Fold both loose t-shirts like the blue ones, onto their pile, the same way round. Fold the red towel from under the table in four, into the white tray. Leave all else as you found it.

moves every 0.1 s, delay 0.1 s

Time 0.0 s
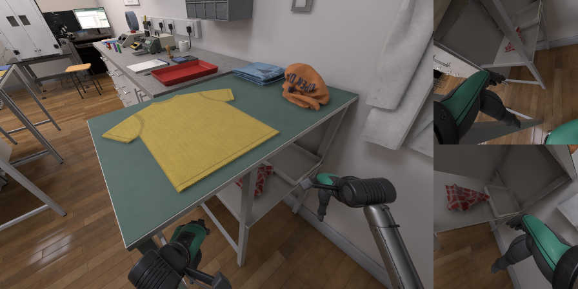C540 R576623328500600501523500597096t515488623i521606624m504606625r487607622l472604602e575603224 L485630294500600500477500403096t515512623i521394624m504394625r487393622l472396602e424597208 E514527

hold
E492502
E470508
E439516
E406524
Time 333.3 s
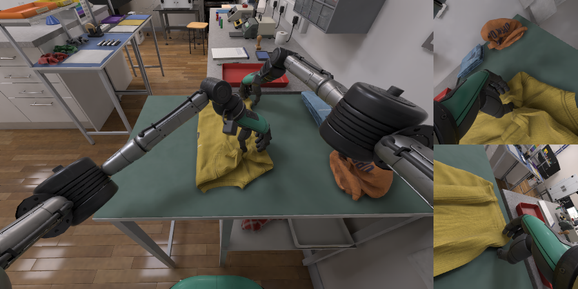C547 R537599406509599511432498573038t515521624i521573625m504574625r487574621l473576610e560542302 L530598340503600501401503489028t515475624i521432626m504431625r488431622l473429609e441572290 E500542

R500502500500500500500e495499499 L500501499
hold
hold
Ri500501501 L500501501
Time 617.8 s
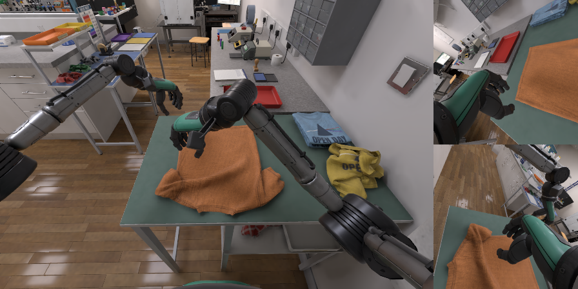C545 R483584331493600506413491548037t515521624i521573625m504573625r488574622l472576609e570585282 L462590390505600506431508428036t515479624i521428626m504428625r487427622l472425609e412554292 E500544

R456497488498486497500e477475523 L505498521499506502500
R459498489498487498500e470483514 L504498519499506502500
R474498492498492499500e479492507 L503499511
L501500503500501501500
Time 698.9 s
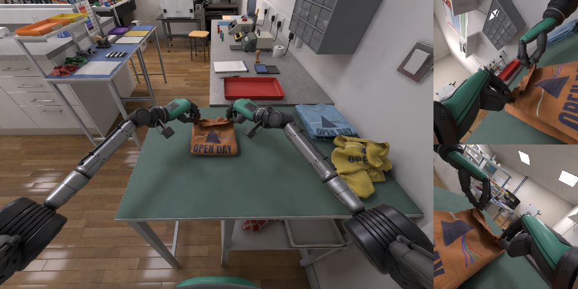C546 R518606389463581545448441562000t516544622i520558626m503558625r487550622l472553610e581587275 L481606388540581543445559441000t516453622i520439627m504446624r488450622l473448609e419583276 E500544

R501508505509500507500 L498508506508500492500
R501508504508500506500 L498508505507500494500
R501508503506500505500 L498508503506500495500
R501508503506500504500 L498508503506500495500
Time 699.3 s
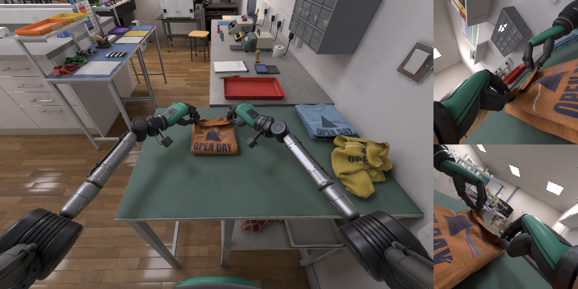C546 R518609391456573553454431556000t516544622i520558626m503558625r487550622l472553610e579589274 L480608390547572550451569447000t516453622i520439627m504446624r488450622l473448609e424587274 E500544

R501508502505500504500 L499508503505499496500
R500505501503500503500 L500504501503499498500
L500501500
hold
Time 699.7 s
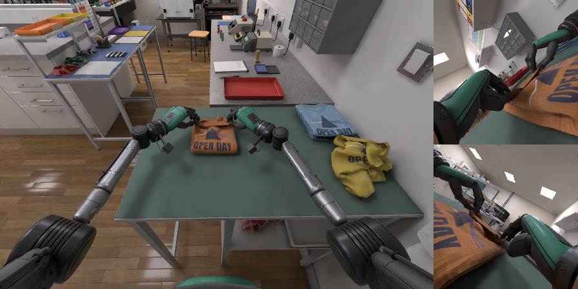C546 R518611392453567557458426552000t516544622i520558626m503558625r487550622l472553610e573592272 L480611391550567555455574450000t516453622i520439627m504446624r488450622l473448609e430590273 E500544

hold
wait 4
Ri500480492
Rt501513494i500486495m501495497r500504500l500503500 Lt501487494i500516494m500502499r499496500l499496501
Rt499497500i499499498m501503499r500507500l500510500 Lt500505500i501504497m500494500r500490500l499491501
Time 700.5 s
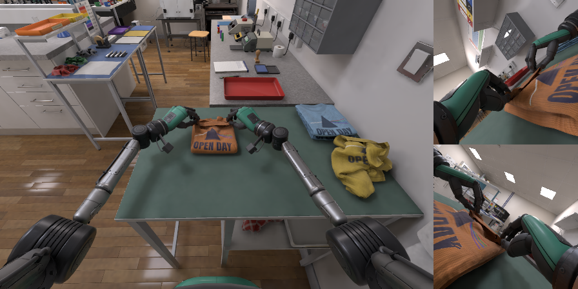C546 R518611392453567557458426552000t518544622i523558626m503558625r487551622l472554610e573592272 L480611391550567555455574450000t516453622i520439627m504446624r488449622l472447609e430590273 E500544

Rt497485502i498507499m501508500r500511500l500513500 Lt499518503i501496499m500488501r500485501l500489500
Rt498483502i499509499m500508500r501508499l500509500 Lt498520503i500494499m500488501r501491499l501488500
Rt499485502r500509500l501507500 Lt499517502i500493500r500493500l500492500
Rt500494501r500507500 Lt500506500i500497500l500495500
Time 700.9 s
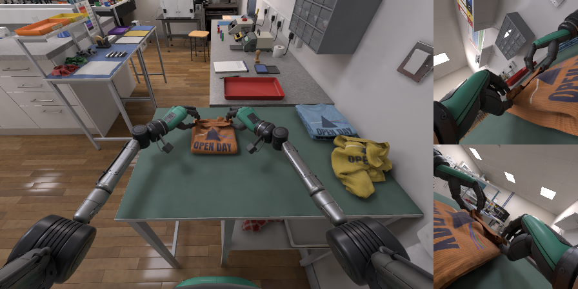C546 R518611392453567558458426552020t515530624i521565625m504566625r488561621l472565610e573592272 L480611391550567555455574450020t515470624i521435625m504434625r488437621l472434610e430590273 E500544

Rt500499501 Lt500501500
Lr500499500
Lm500501500
Ri500499501
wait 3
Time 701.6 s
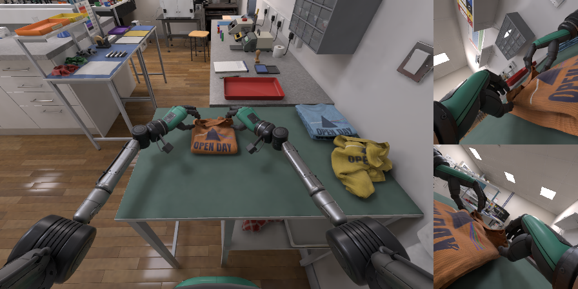C546 R518611392453567557458426552024t515527625i521566626m504567625r488567621l473569610e573592272 L480611391550567555455574450025t515473624i521433625m504434625r488433622l472431609e430590273 E500544

R501499500t500499500i500501500r500501500l499501500 L499499500t500501500i500499500m500499500r500499500l500499500
R505492500 L495492500
R509484500499500499500t500498500i500502500m500502501r500502500l500502500 L490484499
R511479499495502496500t500498500i500503500r500502500l500503500 L487480496496501503500
R511477498491503493500m500502500 L488478493492501507500e462479503
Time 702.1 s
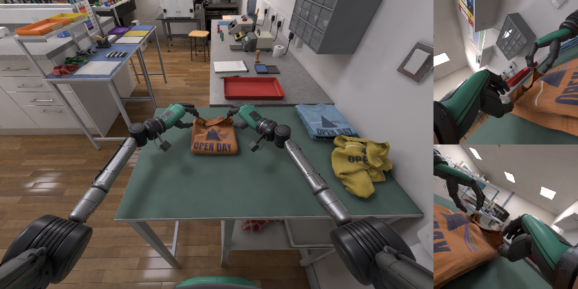C546 R520608392453568557457426552026t515526625i521567626m504567625r488568621l472570610e576591272 L478607391550567555455574450026t515474624i521433625m504433625r488433622l472431609e427590272 E500544

R511475498489504491500 L487476492491500509500
R511474498487505491500i500500499l500500499 L486476491490500509500
R508478501487506492500t500495500i500505500m500506500r500505500l500505499 L485478486490499508500
R504481505488507493500i500505500l500505500 L483481481491497507500
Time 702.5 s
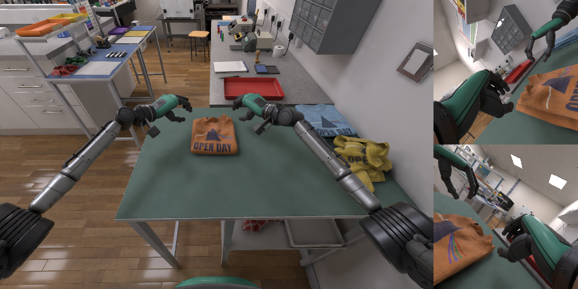C546 R525598391466581548452441565029t515525625i521569626m504569625r488570621l472572609e587583276 L472598387541579545446561442026t515474624i521433625m504433625r488432622l472430609e412579274 E500544

R501482507488508493500 L483484478491497507500
R501483507488508493500 L483484478491497507500
R501484506488508493500 L483484478491497507500
R500484506488508493500 L483484479492497506500
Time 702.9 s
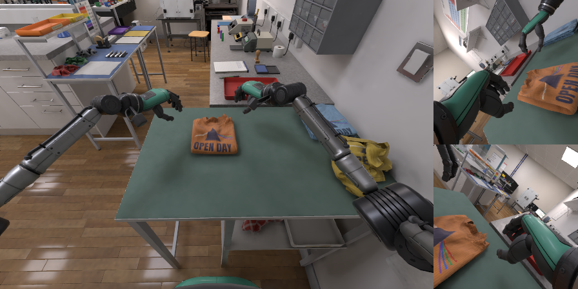C546 R527591393480592535455460580039t515520625i521574626m504575625r488574621l472577609e584578284 L464591378530588536443547432026t515474624i521432625m504433625r488432622l472430609e400571271 E500544

R500488504492505495500 L489489486495498504500
L496496494497500502500
hold
hold
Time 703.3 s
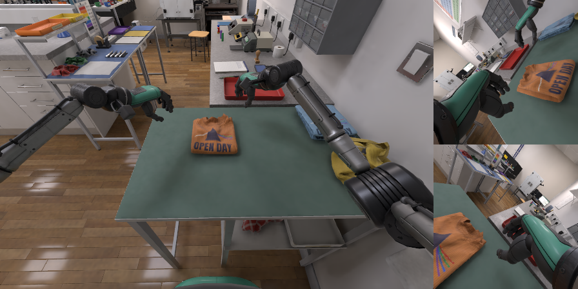C546 R528586394488596525459473587039t515520625i521574626m504575625r488575621l472577609e581572290 L459586372523593529442537427026t515474624i521432625m504433625r488432622l472430609e395566268 E500544

hold
hold
Lt502499500i500498500
Lt523488499i501485501m500490503r500497501
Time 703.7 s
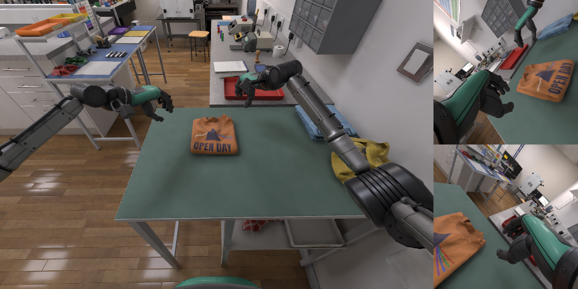C546 R528586394488596525459472587039t515520625i521574626m504575625r488575621l472577609e581572290 L459586372523593529442537427026t515474624i521432625m504433625r488432622l472430609e395566268 E500544

Lt545470488i503453494m499464504r499483502l498492500
Lt548452472i504440483m500434491r497453497l493477496
Lt526443458i504448476m500435480r496440486l491462488
Lt496448459i503469477m501457479r497448478l491461481
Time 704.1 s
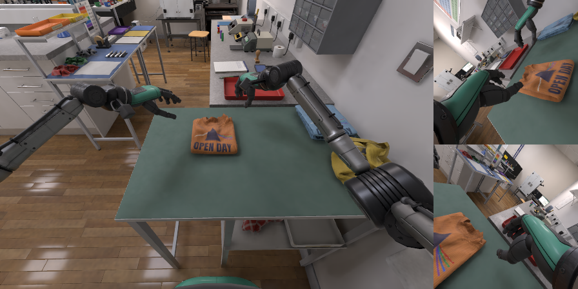C546 R527586394488596525459472587039t515520625i521574626m504575625r488575621l472577609e580572290 L459586372523593529442537427043t566438607i525378616m504381625r485399623l467415608e395566268 E500544

Lt489470476m501483488r498472482l495471481
Lt493488489m500490490r499488489
Lt494496498i500496495m500493493r499494493l499495494
R502498501500501500500 L504503498501502499500t495498501r500496495l499498497
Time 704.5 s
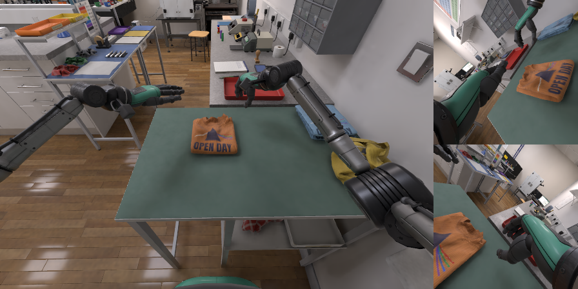C546 R528586394488596525459472587039t515520625i521574626m504575625r488575621l472577609e581572290 L459586372523593529442537427028t559397574i527360601m504348604r483358601l460379587e395566268 E500544

R507495502498503499500 L516511493502508498500t496499502r500497497
R512493502497505499500 L526518489502514498500t499500500l500499499
R513492503497505499500 L529521487502516498500
R513492503497505499500 L530521487502515497500
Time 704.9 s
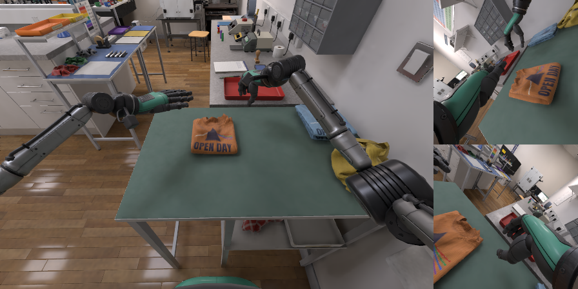C546 R531585395491597523463475590039t515520625i521574626m504575625r488575621l472577609e581571290 L467592368529592527433540437029t557397575i526359601m504346602r483355597l460377585e397569268 E500544

R513491503497505499500 L529521487502515497500
R511492502498504499500 L528520488502515498500t499499500
R506496501 L527521490501515498500t498499500
L525522491500514498500t500500501
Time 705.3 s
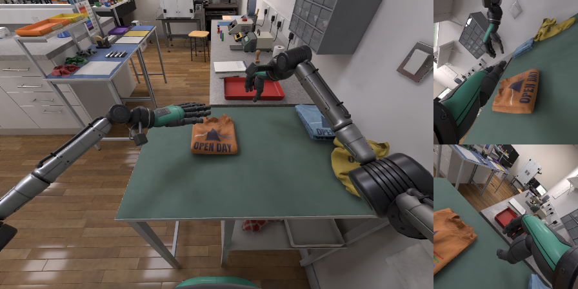C546 R536581396493598520468479593039t515520625i521574626m504575625r488575621l472577609e581568292 L480601363538590522422544455028t556396574i526359601m504346602r483355597l460377585e403575270 E500544

L524522492501514498500t501500500
L524523492501514499500t501500500
L525523492501513499500t501500500
L521521493500511499500
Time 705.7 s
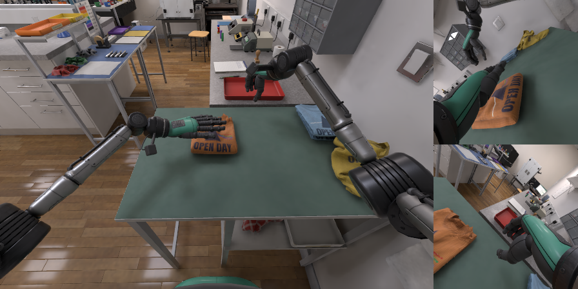C546 R536581396493598520468479593039t515520625i521574626m504575625r488575621l472577609e581568292 L491611359544589514416547473028t556396574i526359601m504346602r483355598l460377585e412581273 E500544

L511520496500506499500
L502520499t499500500
L499520499
L499517500t498499500
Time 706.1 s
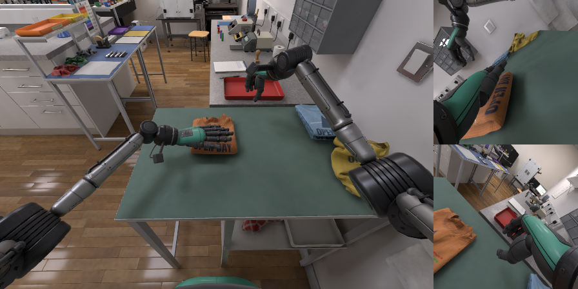C546 R536581396493598520468479592039t515520625i521574626m504575625r488575621l472577609e581568292 L495622357546588511414548480029t557397574i526359601m504346602r483355598l460377585e420584274 E500544

L500511500
L500508500
L500507500t499500500
L500506500
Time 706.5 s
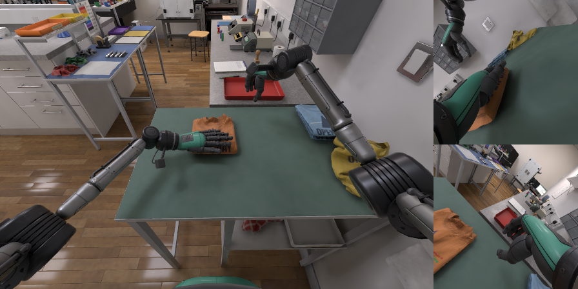C546 R536581396493598520468479592039t515520625i521574626m504575625r488575621l472577609e581568292 L495626358546588511414548480028t555396574i526359601m504346602r483355598l460377585e421585274 E500544

L500506500
L500505500t501500500
hold
hold
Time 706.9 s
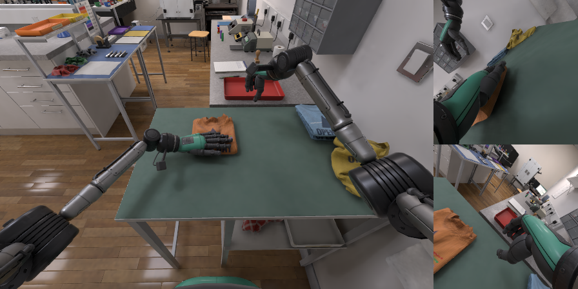C546 R536581396493598520468479592039t515520625i521574626m504575625r488575621l472577609e581568292 L495628358546588511414548480028t556396574i526359600m504346602r483355598l460377585e422586274 E500544

L500500499
Lt501500500
hold
Lt499500500
Lt497499500
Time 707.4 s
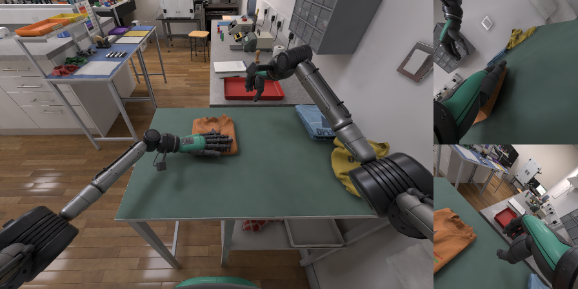C546 R536581396493598520468479592039t515520625i521574626m504575625r488575621l472577609e581568292 L495628358546588511414548480029t557396574i526359600m504346602r483355598l460377585e422586274 E500544

Lt496499500
Lt499500500
hold
hold
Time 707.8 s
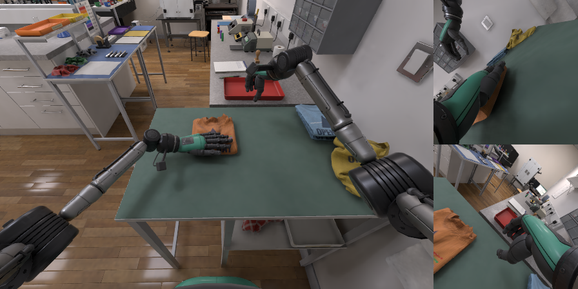C546 R536581396493598520468479592039t515520625i521574626m504575625r488575621l472577609e581568292 L495628358546588511414548480028t554395574i526359600m504346602r483355598l460377585e422586274 E500544

hold
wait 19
L500502500
L500504500
L500505500
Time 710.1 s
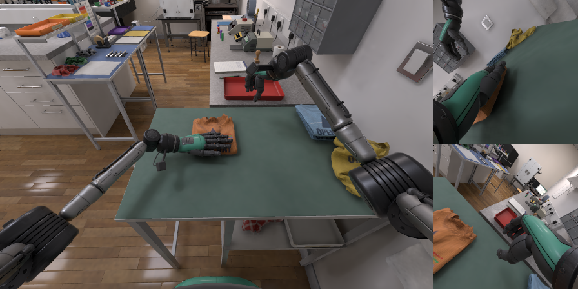C546 R536581396493598520468479592039t515520625i521574626m504575625r488575621l472577609e581568292 L495629358546588511414548480029t555396574i526359600m504346602r483355598l460377585e422586274 E500544

L500504500
L500502500
hold
hold
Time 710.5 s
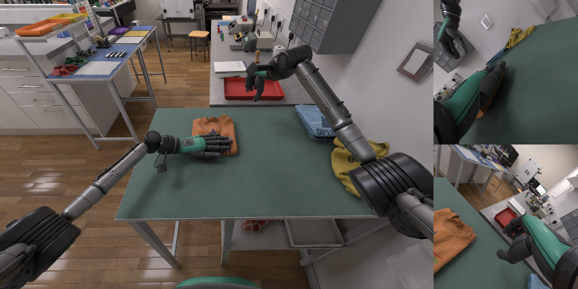C546 R536581396493598520468479592039t515520625i521574626m504575625r488575621l472577609e581568292 L495631358546588511414548480029t555396574i526359600m504346602r483355598l460377585e423586274 E500544

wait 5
L500491500
L500482501e492493503
L500478502
L500480503
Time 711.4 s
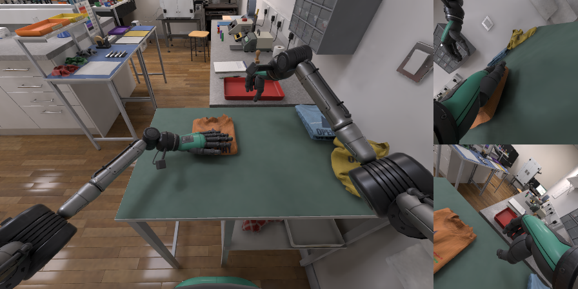C546 R536582396493598520468479592039t515520625i521574626m504575625r488575621l472577609e581568292 L495625358546588511414547480029t555396574i526359600m504346602r483355598l460377585e420584275 E500544

L501485512500497500500
L503490521500495500500i500500499
L504493526500494500500
L504494526500493500500i500500499
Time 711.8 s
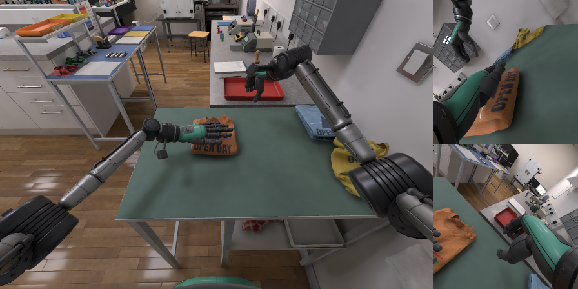C546 R536582396493598520468479592039t515520625i521574626m504575625r488575621l472577609e581568292 L496620365546588513415547476028t555396574i526360601m504346602r483355598l460377585e422583278 E500544

L502499522500494500500i501496495
L501506518
L501509517501498500500
L501509516501497500500
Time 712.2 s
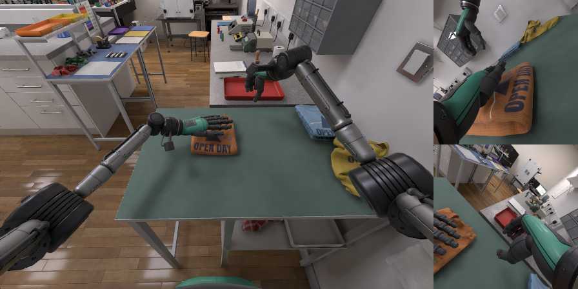C546 R536582396493598520468479592039t515520625i521574626m504575625r488575621l472577609e581568292 L497621375545588516418548469028t555396574i527360601m504346602r483355598l460377585e430580284 E500544

L500510510i500497496
L500510504
L500511500
L500511499
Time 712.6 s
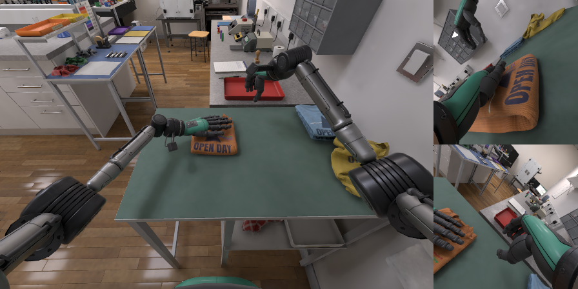C546 R536582396493598520468479592039t515520625i521574626m504575625r488575621l472577609e581568292 L497625378545588517418548468028t555396574i526360601m504346602r483355598l460377585e434579286 E500544

L500511500
L500510500
L500505500
hold
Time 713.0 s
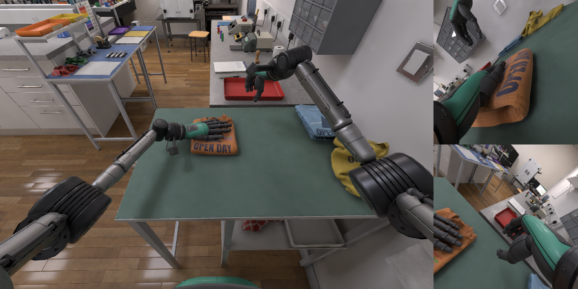C546 R536582396493598520468479592039t515520625i521574626m504575625r488575621l472577609e581568292 L497630378545588517418548468028t555396574i526360601m504346602r483355598l460377585e436580286 E500544

L500500500
hold
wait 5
L499488499
L498476498
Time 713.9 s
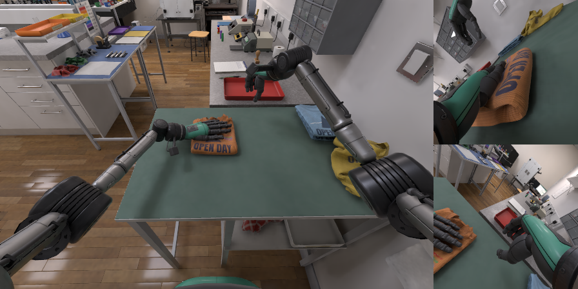C546 R536582396493598520468479592039t515520625i521574626m504575625r488575621l472577609e581568292 L497630378544588517418548468028t555396574i526359601m504346602r483355598l460377585e436579287 E500544

L497471498e481496498
L495471497499499501500e479495498
L484470491499495502500
L473469484498491503500
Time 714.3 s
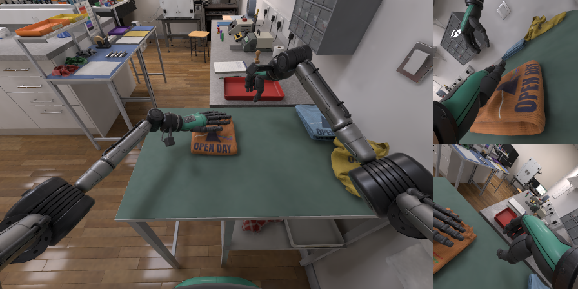C546 R536582396493598519468479592039t515520625i521574626m504575625r488575621l472577609e581568292 L493615376542589518418546465028t555396574i526359601m504346602r483355598l460377585e424578283 E500544

L467467480498489503500
L467467479498489503500
L468467480497489504500
L468468481497489504500
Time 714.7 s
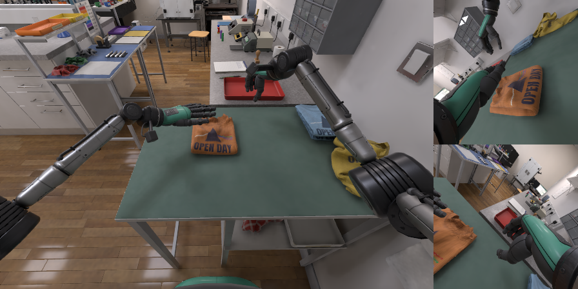C546 R536581396493598520468479592039t515520625i521574626m504575625r488575621l472577609e582568292 L481603368535591522423541452028t555396574i526359601m504346602r483355598l460377585e409576275 E500544

L467473481496489504500
L465479481495489504500
L464480481495489504500
L463481480495489504500e473472477
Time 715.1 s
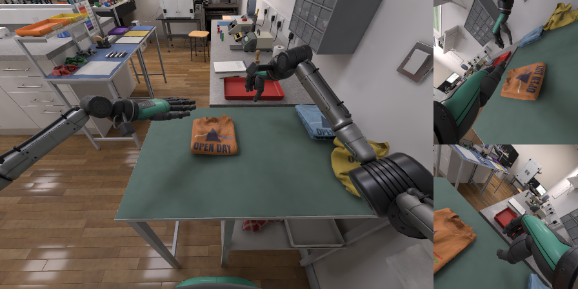C546 R536581396493598520468479592039t515520625i521574626m504575625r488575621l472577609e581568292 L465592360525594522430533437028t555396574i526359601m504346602r483355598l460377585e394567266 E500544

L463481480495489505500
L466482482496490504500
L480489489497494503500
hold
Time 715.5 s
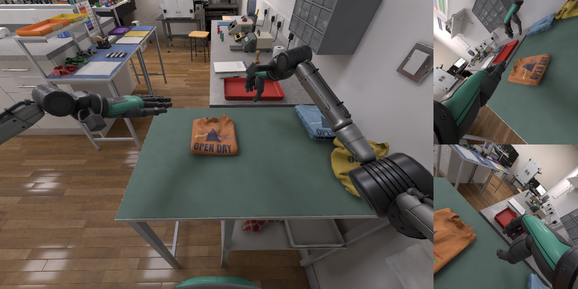C546 R536582396493598520468479592039t515520625i521574626m504575625r488575621l472577609e581568292 L450584352516597520439526425028t555396574i526359601m504346602r483355598l460377585e383555255 E500544

hold
L500500501500500500500
L500500500
hold
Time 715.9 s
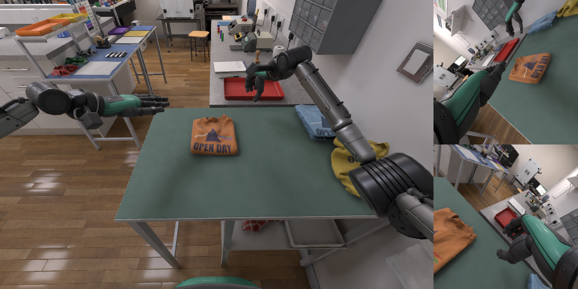C546 R536582396493598520468479592039t515520625i521574626m504575625r488575621l472577609e581568292 L449584352515597519439525424028t555396574i526359600m504346602r483355598l460377585e382554254 E500544

hold
hold
Lt503502501i500498497
Lt519519512i498507507m500505505r500502502
Lt522547530i496520517m500521516r502511510l502503504
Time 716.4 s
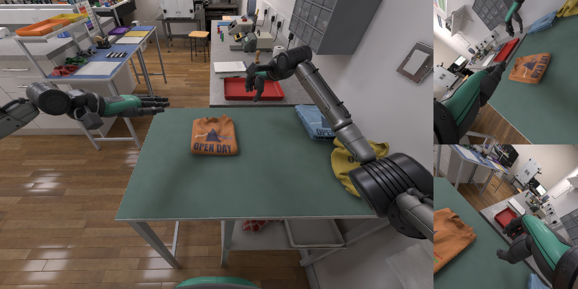C546 R536582396493598520468479592039t515520625i521574626m504575625r488575621l472577609e581568292 L449584352515597519439525424029t556397574i526359601m504346602r483355598l460377585e382554254 E500544

Lt500575544i496529520m500535520r503521517l505507508
Lt456589540i497521513m500535515r504526517l509513513
Lt446570521i498515507m500523508r503523513l509515513
Lt455542504i499507503m500513503r502516507l506510508
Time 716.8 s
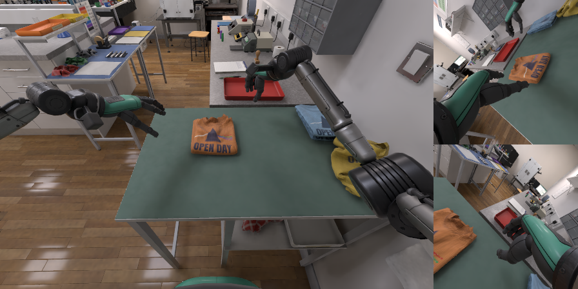C546 R536582396493598520468479592039t515520625i521574626m504575625r488575621l472577609e581568292 L449584352515597519439525424071t562469620i522387621m504380623r486375614l465384593e382554254 E500544

Lt479519497r501510504l503506504
Lt490507498
Lt496503499 E500501
E500514
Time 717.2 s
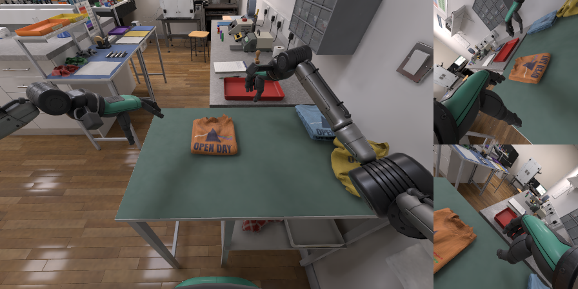C546 R536582396493598520468479592039t515520625i521574626m504575625r488575621l472577609e581568292 L449584352515597519439525424096t517511623i521394624m504393626r488392622l471396602e382554254 E500544

E500540
Ll500501501 E500567
E500580
Ll500499500 E500571
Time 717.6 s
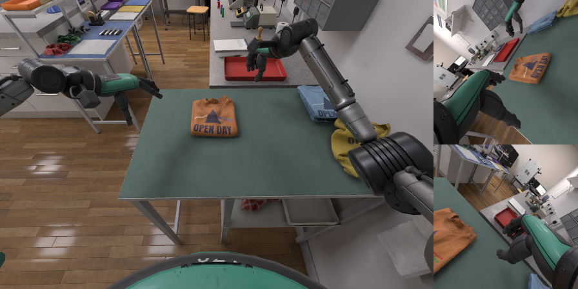C554 R536579398493598520468479593039t515520625i521574626m504575625r488575621l472577609e581566294 L449582354515597519439525424096t516512623i521394624m505393626r488393622l472396602e382551257 E500552

Ll500499500
hold
hold
hold
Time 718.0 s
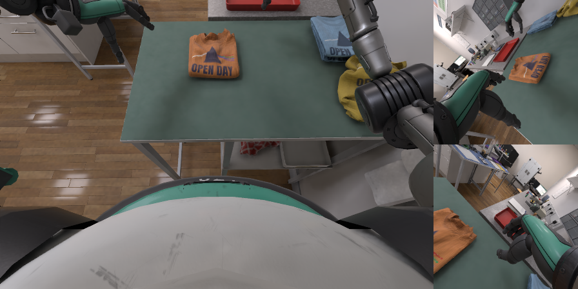C568 R537576402493598520468479593039t515520625i521574626m504575625r488575621l472577609e582562298 L450578358515597519439525425096t515512623i521394624m505393626r488393622l472396602e382548261 E500566

hold
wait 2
B500500502
B499498513
B497496531
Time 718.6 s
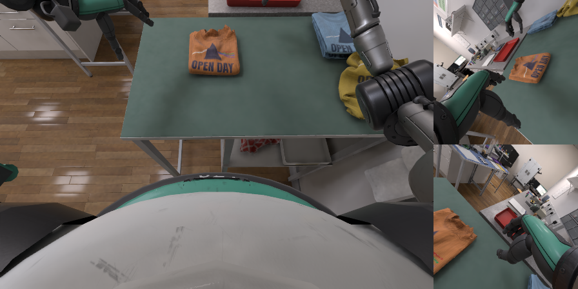C568 R537576402493598520468479593039t515520625i521574626m504575625r488575621l472577609e582562298 L450578358515597519439525425096t515512623i521394624m505393626r488393622l472396602e382548262 E500566

B495494547
B494493556
B494492558
B495493553
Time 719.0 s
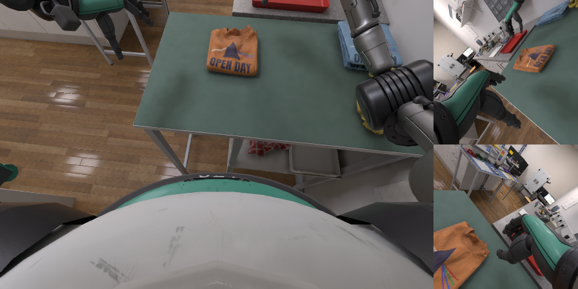C568 R537576402493598520468479593039t515520625i521574626m504575625r488575621l472577609e583562297 L450578358515597519439525425096t515512623i521394624m504393626r488393622l472396602e383548264 E500566

B496494541
B498497523
hold
hold
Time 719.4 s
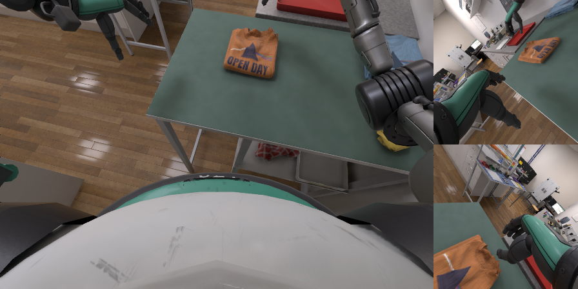C568 R537576402493598520468479593039t515520625i521574626m504575625r488575621l472577609e581562298 L450578358515597519439525425096t515512623i521394624m505393626r488393622l472396602e382548261 E500566

hold
hold
hold
E499499
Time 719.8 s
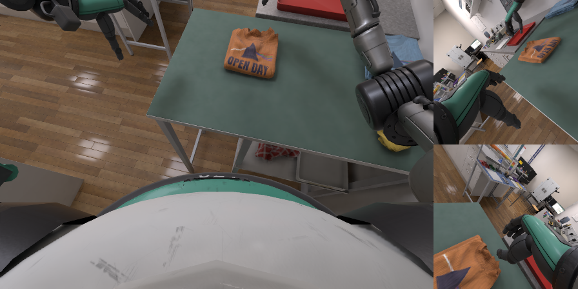C568 R537576402493598520468479593039t515520625i521574626m504575625r488575621l472577609e582562298 L450578358515597519439525425096t515512623i521394624m505393626r488393622l472396602e382548261 E500566

E491482
E477453
E462423
E453407
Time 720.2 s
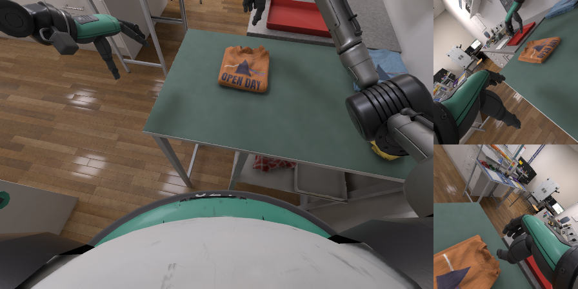C562 R527577402492598519463479591039t515520625i521574626m504575625r488575621l472577609e578563300 L443580353514597520443525421096t515512623i521394624m505393626r488393622l472396602e381549252 E497560

E455411
E468437
hold
hold
